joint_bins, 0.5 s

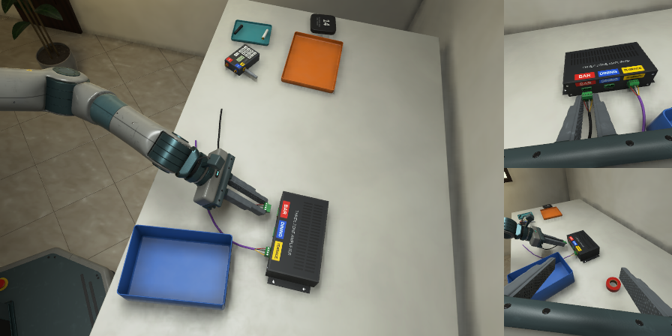R joints 53 104 -62 139 -117 22 42, 506 -395 254, 78 38 -51, 34 -93 -16, 128. L joints 55 13 -66 87 -151 54 33, 764 -101 44, 63 -48 -62, -60 -80 0, 19. Torso joints 681. Camera 559 -392 835, 25 43 -87, 91 -42 6

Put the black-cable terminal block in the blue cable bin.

128 128 128 128 128 128 128 255 149 125 134 167 137 175 147 0 128
